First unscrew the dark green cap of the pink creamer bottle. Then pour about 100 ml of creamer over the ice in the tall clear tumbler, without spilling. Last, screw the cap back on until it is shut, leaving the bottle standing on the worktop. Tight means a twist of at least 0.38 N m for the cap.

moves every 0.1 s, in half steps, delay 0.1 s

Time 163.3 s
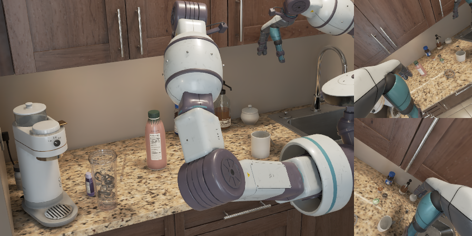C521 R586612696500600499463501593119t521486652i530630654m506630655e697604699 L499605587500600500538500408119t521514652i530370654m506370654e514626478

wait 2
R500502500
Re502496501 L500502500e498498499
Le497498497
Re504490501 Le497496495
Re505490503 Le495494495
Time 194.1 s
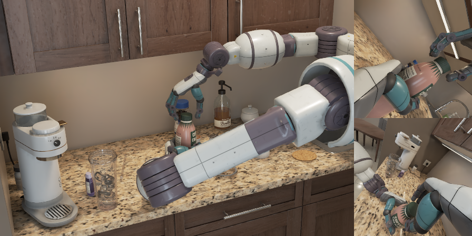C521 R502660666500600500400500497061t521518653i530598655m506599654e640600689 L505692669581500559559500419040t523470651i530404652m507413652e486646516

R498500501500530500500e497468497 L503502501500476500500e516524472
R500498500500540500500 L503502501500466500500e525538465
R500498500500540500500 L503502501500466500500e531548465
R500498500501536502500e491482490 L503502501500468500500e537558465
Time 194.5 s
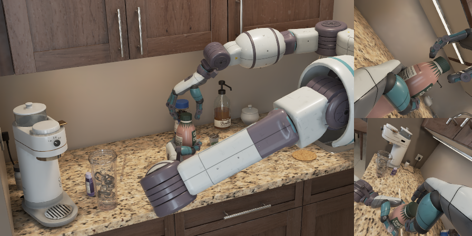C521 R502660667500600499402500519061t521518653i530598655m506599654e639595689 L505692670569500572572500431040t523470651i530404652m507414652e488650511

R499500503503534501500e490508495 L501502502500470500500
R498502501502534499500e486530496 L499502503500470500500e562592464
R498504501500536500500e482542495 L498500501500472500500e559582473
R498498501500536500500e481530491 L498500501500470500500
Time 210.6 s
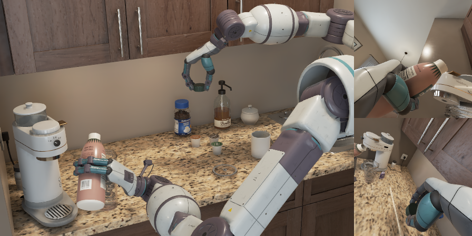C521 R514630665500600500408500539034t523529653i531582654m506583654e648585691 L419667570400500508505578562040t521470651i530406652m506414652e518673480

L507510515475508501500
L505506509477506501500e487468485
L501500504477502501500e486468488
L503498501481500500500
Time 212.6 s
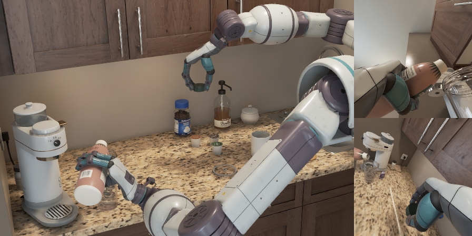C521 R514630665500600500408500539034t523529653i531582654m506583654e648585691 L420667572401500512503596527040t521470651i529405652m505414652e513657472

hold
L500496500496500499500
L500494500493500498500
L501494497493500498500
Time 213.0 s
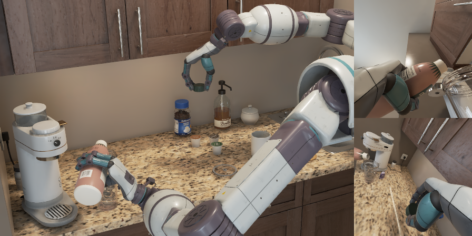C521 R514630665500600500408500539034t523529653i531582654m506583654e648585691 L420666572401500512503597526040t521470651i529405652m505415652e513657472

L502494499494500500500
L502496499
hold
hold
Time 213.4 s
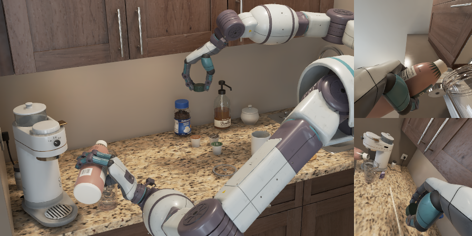C521 R514630665500600500408500539034t523529653i531582654m506583654e648585691 L420666572401500512503597523040t521470651i529405652m505415652e513655471

hold
hold
L502494499496500499500
L502492499493500498500
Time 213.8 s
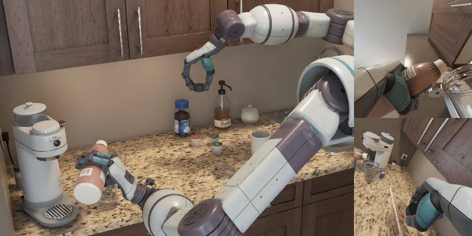C521 R514630665500600500408500539034t523529653i531582654m506583654e648585691 L420666572401500512503597523040t521470651i529405652m505415652e513655471

L502492499491500499500
L502494499491500499500
L500494500
hold
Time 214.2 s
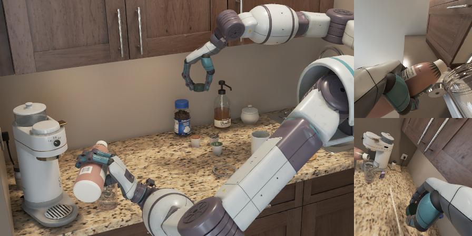C521 R514630665500600500408500539034t523529653i531582654m506583654e648585691 L420665572401500512503598518040t521470651i529405652m505415652e513653470

hold
L502498499
L502498499
hold
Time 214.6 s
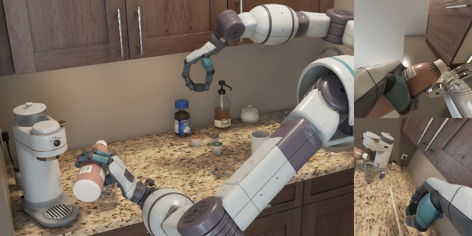C521 R514630665500600500408500539034t523529653i531582654m506583654e648585691 L420665572401500512503598518040t521470651i529405652m505415652e513653470

hold
L502496499
hold
hold
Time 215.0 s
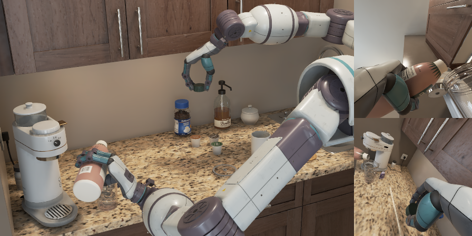C521 R514630665500600500408500539034t523529653i531582654m506583654e648585691 L420665572401500512503598518040t521470651i529405652m505415652e513653469

hold
hold
hold
L503496501496500499500
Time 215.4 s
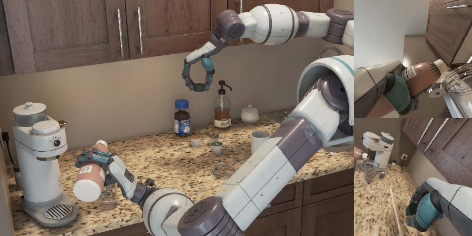C521 R514630665500600500408500539034t523529653i531582654m506583654e648585691 L420665572401500512503598518040t521470651i529405652m505415652e513653469

L503494501494500500500
L502492499492500500500e495484497
L500492500494500500500e496484495
L500494500496500499500e497492499
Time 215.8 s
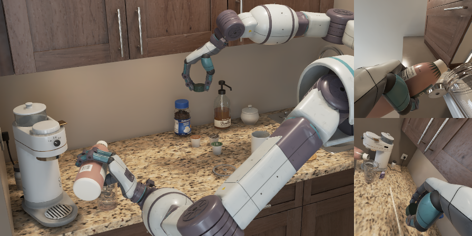C521 R514630665500600500408500539034t523529653i531582654m506583654e648585691 L420664572401500512502599515040t521470651i529405652m505415652e512652469

Le499496498
hold
hold
hold
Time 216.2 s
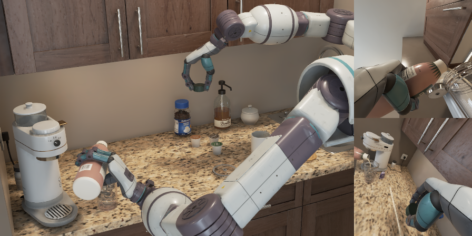C521 R514630665500600500408500539034t523529653i531582654m506583654e648585691 L420664572401500512502599514040t521470651i529405652m505415652e512651469

hold
hold
L503494501496500499500
hold
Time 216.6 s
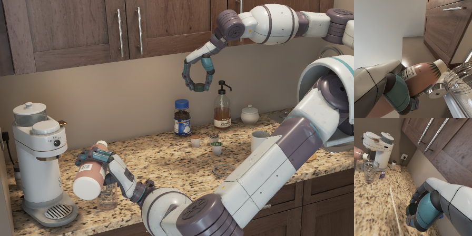C521 R514630665500600500408500539034t523529653i531582654m506583654e648585691 L420664572401500512501599514040t521470651i529405652m505415652e512651469

L502494499493500498500
L500494500
L500494500496500499500
hold
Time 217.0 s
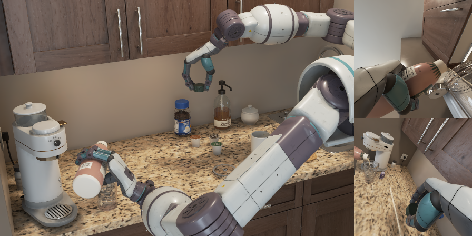C521 R514630665500600500408500539034t523529653i531582654m506583654e648585691 L420663572401500512502599511040t521470651i529405652m505414652e512649468

hold
hold
hold
hold
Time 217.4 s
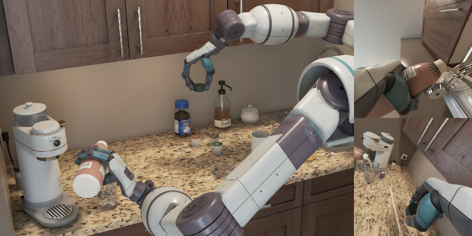C521 R514630665500600500408500539034t523529653i531582654m506583654e648585691 L420663572401500512501599510040t521470651i529405652m505414652e512649468

hold
L502498499499500498500
L502500499501500497500
hold
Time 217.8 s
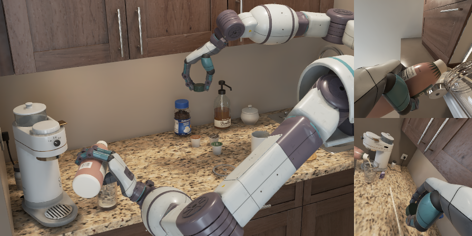C521 R514630665500600500408500539034t523529653i531582654m506583654e648585691 L420663572401500512501599510040t521470651i529405652m505414652e512649468

L500498500502500499500
L500498500
hold
hold
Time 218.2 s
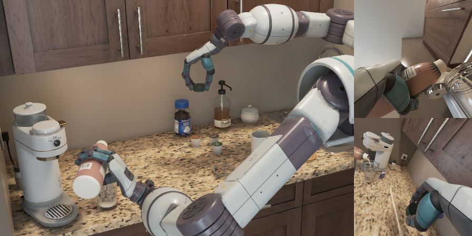C521 R514630665500600500408500539034t523529653i531582654m506583654e648585691 L420663572401500512501599512040t521470651i529405652m505414652e512650468

hold
hold
hold
hold
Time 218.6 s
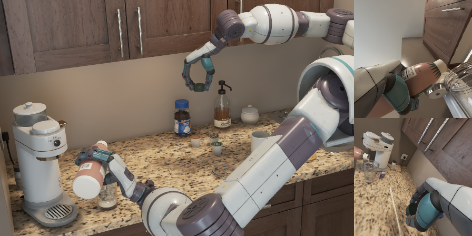C521 R514630665500600500408500539034t523529653i531582654m506583654e648585691 L420663572401500512501599512040t521470651i529405652m505414652e512650468

L503498501499500498500
L503504501506500498500
Rt506544483m501486496 L501510502513500496500e498520515
L501514502522500495500e503530516
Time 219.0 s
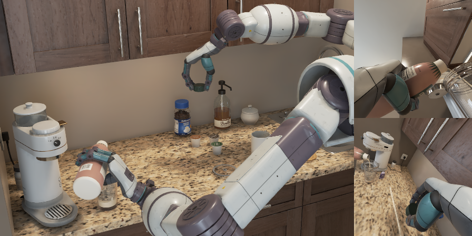C521 R514630665500600500408500539034t523529653i531582654m507583654e648585691 L420664572401500512502599515040t521470651i529405652m505414652e512651469

L501514504526500496500e503538522
L501514504526500496500e505542523
L502512506523500495500e505536522
L501504504513500496500
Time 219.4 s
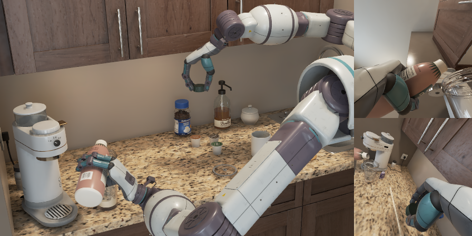C521 R514631665500600500408500539034t523529653i531583654m507584655e648586691 L420668572401500512504594533040t521470651i529405652m505415652e513658473

hold
hold
hold
hold
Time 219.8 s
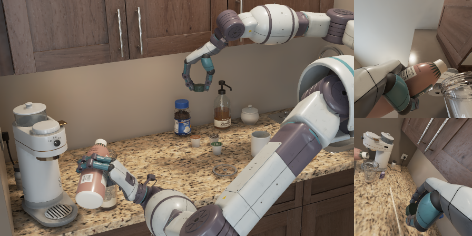C521 R514630665500600500408500539034t523529653i531583654m507584655e648585691 L420668572401500512504593537040t521470651i529405652m505415652e513661474

hold
hold
hold
hold
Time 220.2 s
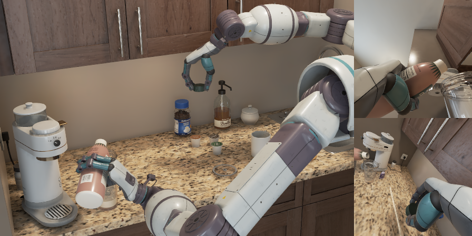C521 R514630665500600500408500539034t523529653i531583654m507584655e648585691 L420668573401500512505593537040t521470651i529405652m505415652e513661474

hold
hold
hold
hold
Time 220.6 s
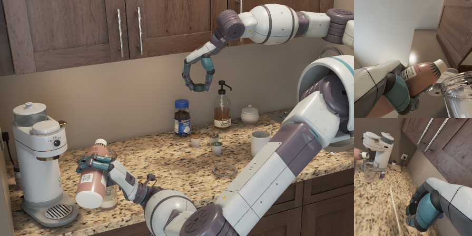C521 R514630665500600500408500539034t523529653i531583654m507584655e648585691 L420668573401500512505593537040t521470651i529405652m505415652e513661474

hold
hold
hold
hold
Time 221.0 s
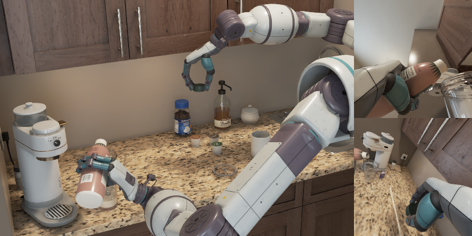C521 R514630665500600500408500539034t523529653i531583654m507584655e648585691 L420668573401500512505593537040t521470651i529405652m505415652e513661474

hold
hold
hold
hold
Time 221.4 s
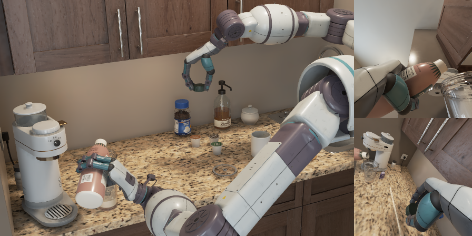C521 R514630665500600500408500539034t523529653i531583654m507584655e648585691 L420668573401500512505593537040t521470651i529405652m505415652e513661474

hold
hold
hold
hold
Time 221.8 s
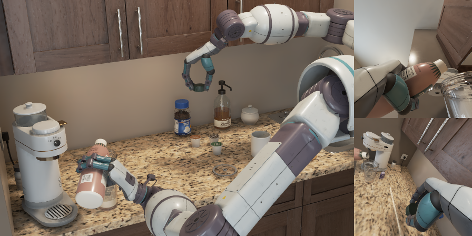C521 R514630665500600500408500539034t523529653i531583654m507584655e648585691 L420668573401500512505593537040t521470651i529405652m505415652e513661474

hold
hold
hold
hold
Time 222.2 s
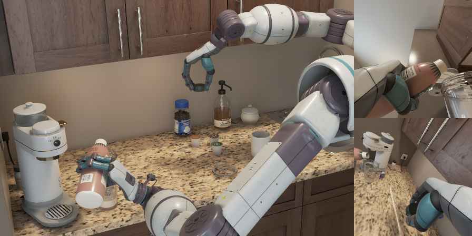C521 R514630665500600500408500539034t523529653i531583654m507584655e648585691 L420668573401500512505593537040t521470651i529405652m505415652e513661474

hold
hold
hold
hold
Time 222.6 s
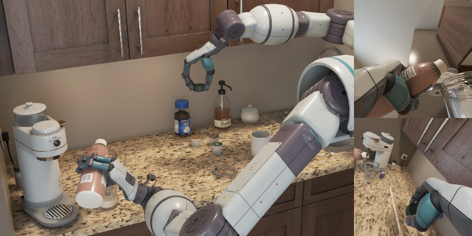C521 R514630665500600500408500539034t523529653i531583654m507584655e648585691 L420668573401500512505593537040t521470651i529405652m505415652e513661474

hold
hold
hold
hold
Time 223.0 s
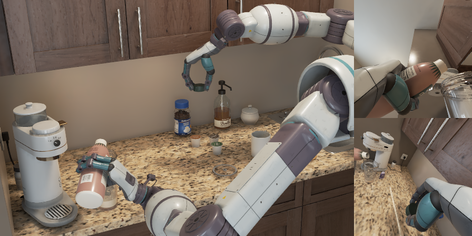C521 R514630665500600500408500539034t523529653i531583654m507584655e648585691 L420668573401500512505593537040t521470651i529405652m505415652e513661474

hold
hold
hold
hold
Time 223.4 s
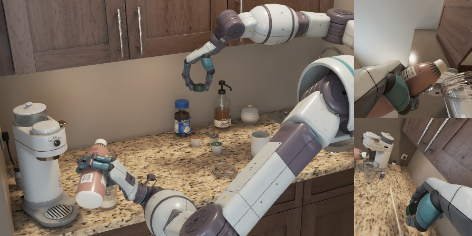C521 R514630665500600500408500539034t523529653i531583654m507584655e648585691 L420668573401500512505593537040t521470651i529405652m505415652e513661474

Rt507544483m500485494
hold
hold
hold
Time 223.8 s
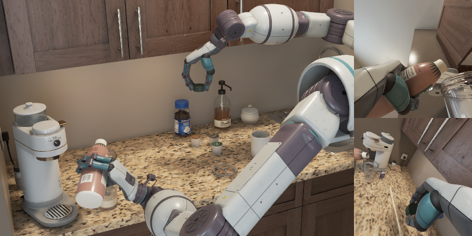C521 R514630665500600500408500539034t524529653i531583654m507583655e648585691 L420668573401500512505593537040t521470651i529405652m505415652e513661474

hold
hold
hold
hold
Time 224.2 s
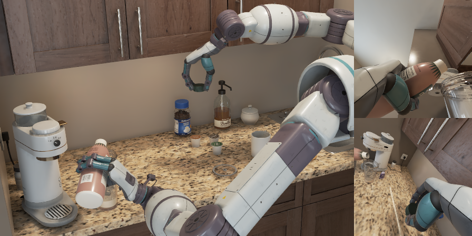C521 R514630665500600500408500539034t524529653i531583654m507583655e648585691 L420668573401500512505593537040t521470651i529405652m505415652e513661474

hold
hold
hold
hold
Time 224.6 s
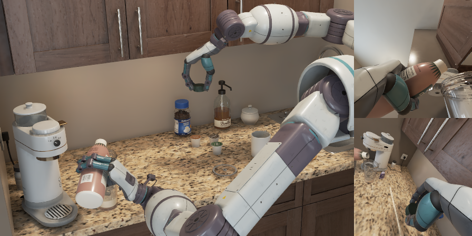C521 R514630665500600500408500539034t524529653i531583654m507583655e648585691 L420668573401500512505593537040t521470651i529405652m505415652e513661474

hold
hold
Rt504543484i498471490
hold
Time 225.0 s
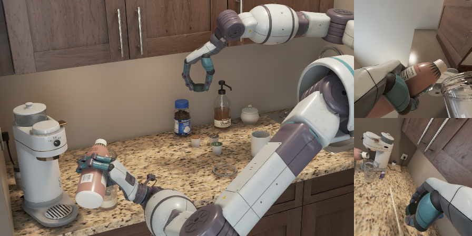C521 R514630665500600500408500539034t524529653i531583654m507583655e648585691 L420668573401500512505593537040t521470651i529405652m505415652e513661474

hold
hold
hold
hold
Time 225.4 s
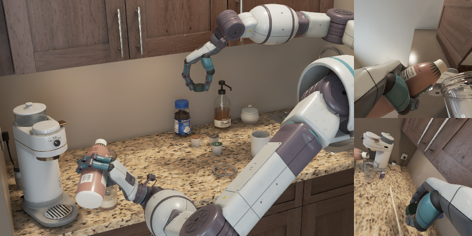C521 R514630665500600500408500539034t524529653i530583655m506583655e648585691 L420668573401500512505593537040t521470651i529405652m505415652e513661474

hold
L501492497487500500500
L501486496477500501500
L501482496473500502500
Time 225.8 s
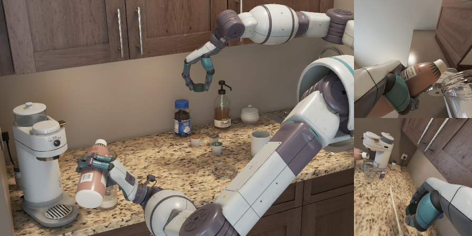C521 R514631665500600500408500539034t524529653i530583655m506583655e648585691 L420668572401500512504594533040t521470651i529405652m505415652e513660474

Rt503543484 L501482496473500502500
L501482496475500501500
L499482498477500501500e493462485
L500486500484500501500e495474491
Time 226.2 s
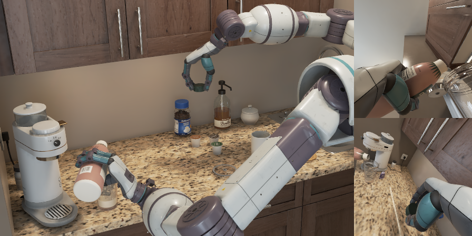C521 R514630665500600500408500539034t523529653i530583655m506583655e648585691 L420664572401500512502599516040t521470651i529405652m505415652e512653470

L503490501e494480495
L502496499496500499500e497492499
hold
hold
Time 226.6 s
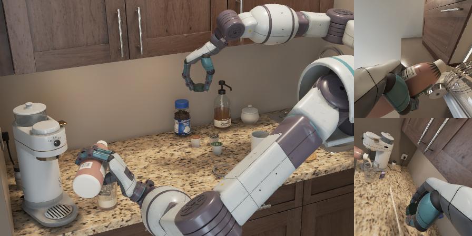C521 R514630665500600500408500539034t523529653i530583655m506583655e648585691 L420663572401500512501599510040t521470651i529405652m505415652e511648468

hold
Rt502543484
hold
hold
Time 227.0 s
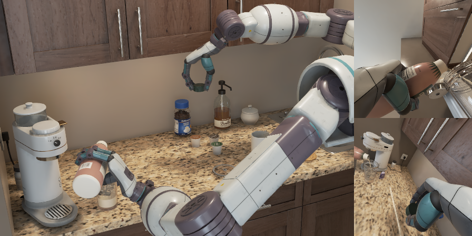C521 R514630665500600500408500539034t522529653i530583655m506583655e648585691 L420663572401500512501599511040t521470651i529405652m505415652e511649468

hold
hold
L502496499
hold
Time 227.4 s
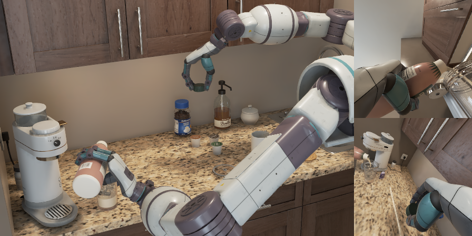C521 R514630665500600500408500539034t521529653i530583655m506584655e648585691 L420663572401500512501599511040t521470651i529405652m505415652e511649468

hold
hold
hold
hold
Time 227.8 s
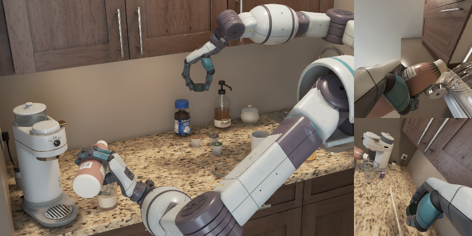C521 R514630665500600500408500539034t521529653i530583655m506584655e648585691 L420663572401500512501599511040t521470651i529405652m505415652e511649468

hold
hold
hold
hold
